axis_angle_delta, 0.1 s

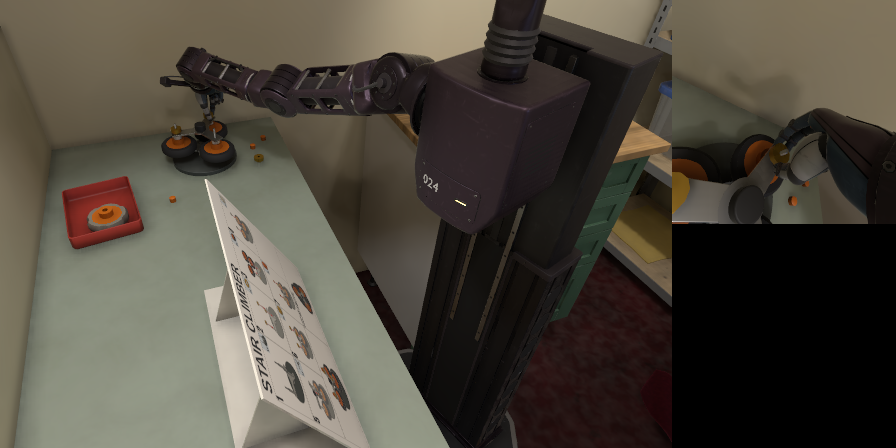R 167 -778 103, 0 1 -100, -60 -80 -1, 16, tips 6 26 103, 21 55 105, 5 55 104, -8 33 50, -18 33 45. Base. Camera 629 372 746, -47 -60 -65, -80 61 2

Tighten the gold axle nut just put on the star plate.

position: 0.1 -0.1 0.1; rotation: -0.01 -0.03 -1.00 4.5; gripper: 0.2; thumb: 1.0 1.9 -0.6; index: -0.2 -1.0 -0.3; middle: 0.0 -0.8 -0.3; ring: 0.0 0.0 -0.2; little: 0.0 0.1 -0.2
base: 0.0 0.0 0.0
